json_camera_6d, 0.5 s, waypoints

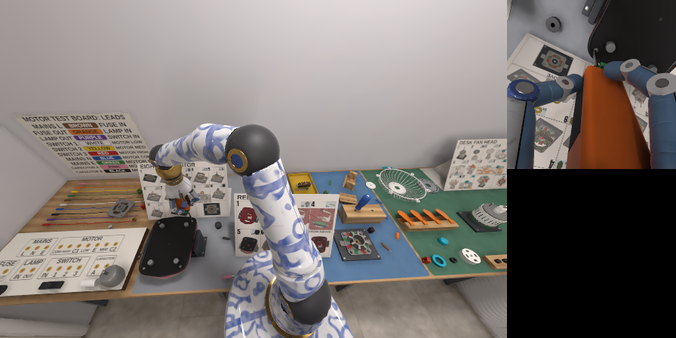R -269 139 677, -2 69 72, -100 -1 -2, 34, tips 0 -18 144, 29 6 145, -22 16 145. Base. Head -15 45. Camera 1612, 0 -71 -71
{"arm": {"position": [-0.269, 0.139, 0.677], "rotation": [0.012, 0.719, -0.695, -1.000, -0.006, -0.023], "gripper": 0.034, "thumb": [0.000, -0.018, 0.144], "index": [0.029, 0.006, 0.145], "middle": [-0.022, 0.016, 0.145]}, "base": [0.000, 0.000, 0.000], "head": [-0.263, 0.787]}

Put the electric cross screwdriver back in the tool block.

{"arm": {"position": [-0.268, 0.134, 0.672], "rotation": [0.011, 0.720, -0.694, -1.000, -0.008, -0.024], "gripper": 0.019, "thumb": [0.000, 0.002, 0.132], "index": [-0.007, -0.007, 0.125], "middle": [0.006, 0.000, 0.128]}, "base": [0.000, 0.000, 0.000], "head": [-0.260, 0.786]}
